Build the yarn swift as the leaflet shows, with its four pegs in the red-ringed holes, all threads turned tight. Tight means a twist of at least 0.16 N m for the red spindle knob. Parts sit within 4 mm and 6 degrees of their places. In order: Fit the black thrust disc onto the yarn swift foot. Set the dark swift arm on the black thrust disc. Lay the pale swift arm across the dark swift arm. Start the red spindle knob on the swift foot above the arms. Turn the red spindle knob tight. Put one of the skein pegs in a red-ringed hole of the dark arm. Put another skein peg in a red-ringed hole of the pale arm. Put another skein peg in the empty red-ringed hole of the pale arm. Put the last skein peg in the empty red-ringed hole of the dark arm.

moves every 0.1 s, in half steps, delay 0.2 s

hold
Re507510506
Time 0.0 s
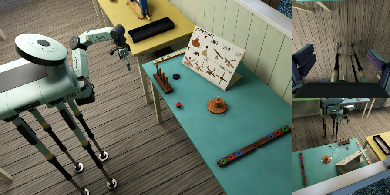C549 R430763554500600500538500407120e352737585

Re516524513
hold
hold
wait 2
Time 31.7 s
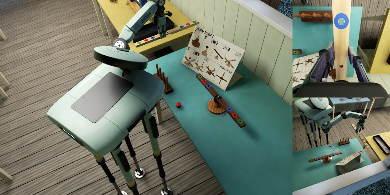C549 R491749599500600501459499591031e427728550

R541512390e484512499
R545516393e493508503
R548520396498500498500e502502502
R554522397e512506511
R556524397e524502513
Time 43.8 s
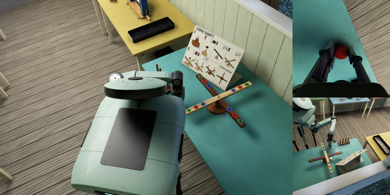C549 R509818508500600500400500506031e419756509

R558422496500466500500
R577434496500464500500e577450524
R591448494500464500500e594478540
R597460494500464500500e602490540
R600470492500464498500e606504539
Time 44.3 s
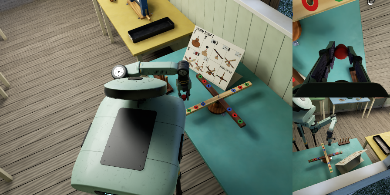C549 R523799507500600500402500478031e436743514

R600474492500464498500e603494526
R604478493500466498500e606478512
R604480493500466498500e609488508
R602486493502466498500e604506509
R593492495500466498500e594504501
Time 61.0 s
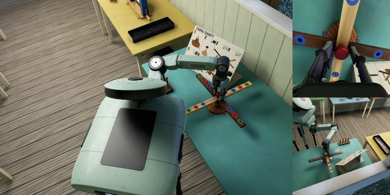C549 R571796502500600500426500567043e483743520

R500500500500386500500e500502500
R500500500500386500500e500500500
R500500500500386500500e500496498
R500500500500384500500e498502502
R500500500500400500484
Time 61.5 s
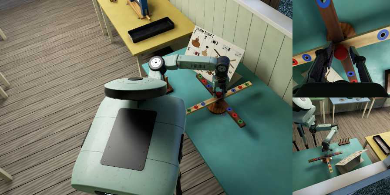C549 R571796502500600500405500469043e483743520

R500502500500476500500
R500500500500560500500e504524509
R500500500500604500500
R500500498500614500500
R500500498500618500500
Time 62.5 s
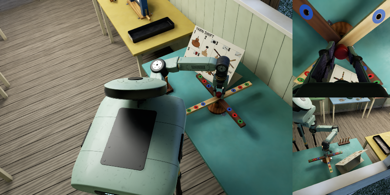C549 R571796502501600500414500550031e485753523

R500500498500614500500e498492498
R498500498500616500500
R498500498500616500500e504506501
R498500498502614500500e500494498
R500500498502614500500
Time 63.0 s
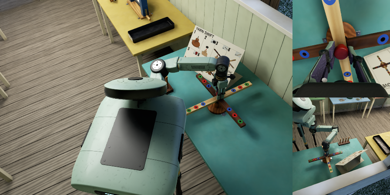C549 R571796502501600500499500600031e485754524

R498500498502616500500e504506501
R498500498500612500500e500492498
R498500498500614502500
R498500498500616500500e504506501
R498500498500614500500e498494498
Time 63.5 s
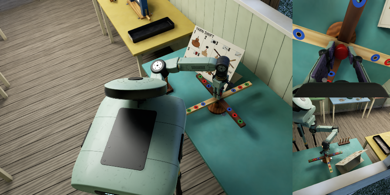C549 R571796502501600500586500552031e485753524

R498500498500616500500
R498500498500608500500e500498500
R498500498500584502500e496486497
R498500498500556500500
R498500498500542500500
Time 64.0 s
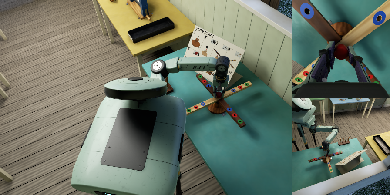C549 R571797502500600500590499456031e485752523

R498500498500540500500
R498500498500538500500
R498500498500542502500
R498500498500566502500e500494498
R498500498500596500500e496488497
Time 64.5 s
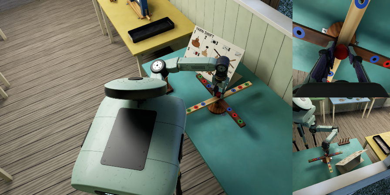C549 R571797502501600500567500425031e485754524

R498500498502610500500
R498500498502608500500
R498500498500568500500
hold
hold
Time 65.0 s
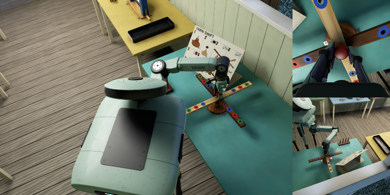C549 R571797502500600500489500401031e486756524

hold
R500500500500500500500
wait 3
R500500500500452500510
R498500498500406500500
R498500498500388500500
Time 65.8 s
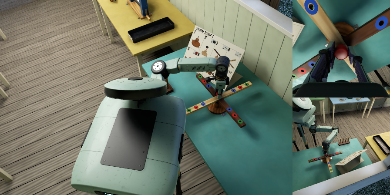C549 R571797502500600500496500400031e485755524

R500500500500384500500
R500500500500384500500
R500500502500384500500
R500500500500384500500
R500500500498386500500
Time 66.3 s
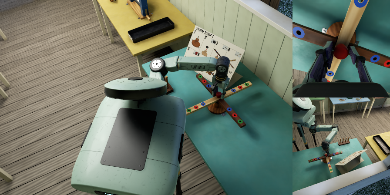C549 R571797502500600500584500446042e484747522

R500500500498386500500e496492497
R500500502500386500500
R500500500500386500500e502506502
R500498500500384500500e500502502
R500500500500384500500e502508502
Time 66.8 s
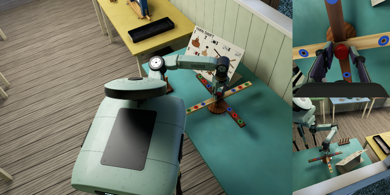C549 R571797502500600500590500545042e483744521

R500500502500384500500e500502500
R500500500500384500500
R500500500500386500500e500498500
R500500500500386500500e500500500
R500502500500386500500e501512504
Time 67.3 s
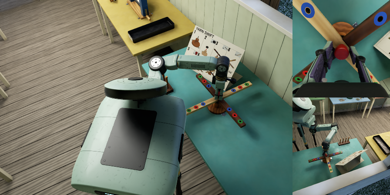C549 R571797502500600500506500600042e483744520

R500500500500384500500e500500500
R500500498500384500500e498492498
R500500500500384500500e500498500
R500500500500388500500e500502500
R500500500500388500500e502508502
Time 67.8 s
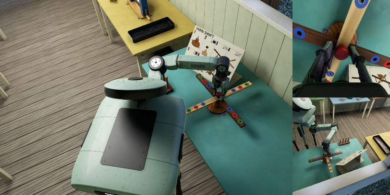C549 R571797502500600500416500554042e483744521

R500500500500384500500
R500500500500382500500e500498500
R500500500500384500500e500500500
R500500500500384500500
R500500500500402500479e496476491
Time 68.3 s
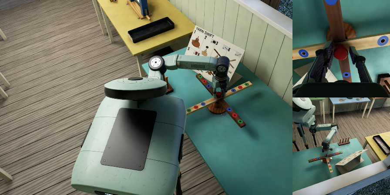C549 R571797502500600500411500455042e483744521

R500498500500480500500
R500500500500562500500
R500502500500604500500
R500500500500614500500
R500500500500614500500e510538512
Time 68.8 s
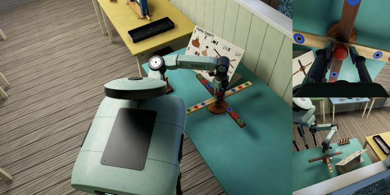C549 R571797502500600500410500457038e483744521

R500500498500614500500
R500500498500614500500
R500500498500614500500
R500500498500616500500e504512503
R500500498500616500500e504500499
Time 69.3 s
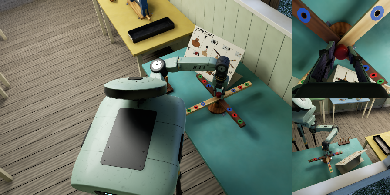C549 R571797502500600500417500556031e485753523

R500500498500614500500
R500500498500614500500e500494498
R500500498502616500500
R498500498502614500500
R498500498502614500500e500494498
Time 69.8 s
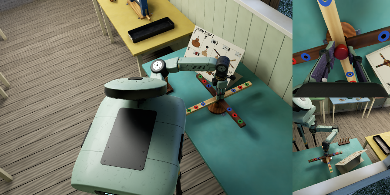C549 R571797502500600500507500600031e485753523

R498500498502614500500
R500500498502614500500e504506501
R500500498500614500500e498492498
R498500498500614500500
R498500498500616500500e500506502
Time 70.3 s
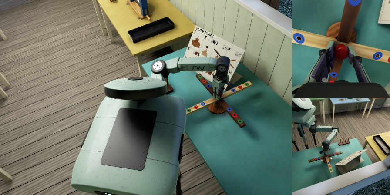C549 R571797502500600500589500545031e485754523

R498500498500614500500e496494499
R498500498500614500500
R498500498500616500500e498504502
R498500498500614500500e494490499
R498500498500616500500
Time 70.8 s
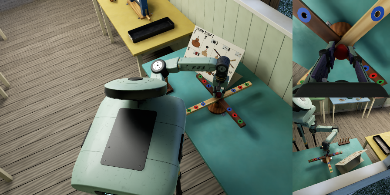C549 R571797502500600500584500445031e485754524

R498500498500618500500
R498500498500616500500
R498500498500608500500
R498500498500568500500
hold
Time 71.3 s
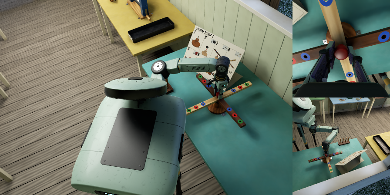C549 R571797502500600500497500400031e486757524

hold
R498500498500500500500
R500500500
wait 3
R500500500500454500511
R498500498500408500500
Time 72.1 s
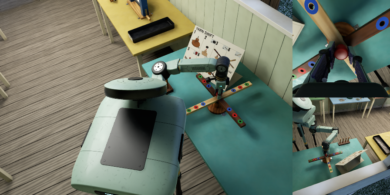C549 R571797502500600500485500401031e486758524

R498500498500388500500
R500500500500386500500
R500500500498386500500
R500500502500384500500
R500500500500384500500
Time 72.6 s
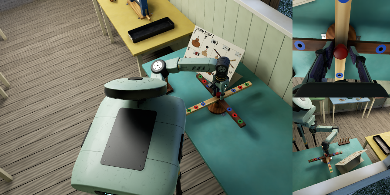C549 R571797502500600500563500422042e485752523

R500500500500388498500
R500500500500386498500
R500500500500384500500
R500498500498384500500e498492498
R500498502500388500500
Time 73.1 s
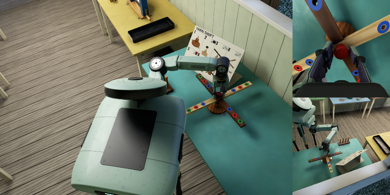C549 R571797502500600501599500516042e483744521

R500500502500386500500e499510504
R500500500500386500500
R500502498500384498500e500506502
R500500500500388500500e500504502
R500500500500384500500e500502500
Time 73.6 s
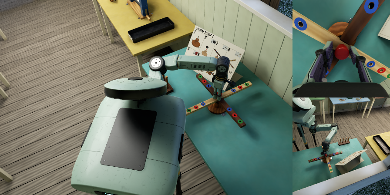C549 R571797502500600500537500593042e483744521

R500500502500384500500e502502500
R500500500500386500500
R500500500500388500500e500498500
R500500500500386500500e500500500
R500500498500384500500e498500500
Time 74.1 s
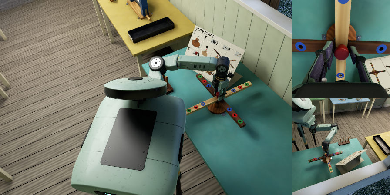C549 R571797502500600500439500579042e483743520

R500500500500384500500e500504502
R500498500500384500500
R500500500500386500500e500504502
R500500500500384500500e500502500
R500502500500386500500
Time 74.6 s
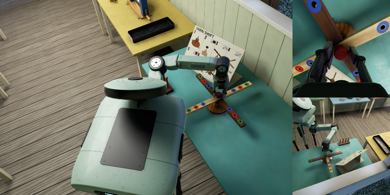C549 R571797502500600500401500487042e483743520

R500500502500402500479
R500498498500478500500
R500500500500556500500
R500502500500598500500e505538515
R500502498500608500500
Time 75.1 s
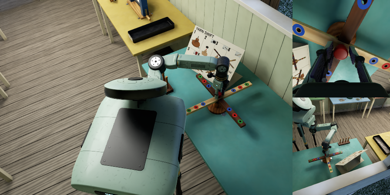C549 R571797502500600500426500432033e483742520

R500502498500610500500
R500502498500610500500
R500502498500610500500
R500502498500612500500
R500502498500610502500
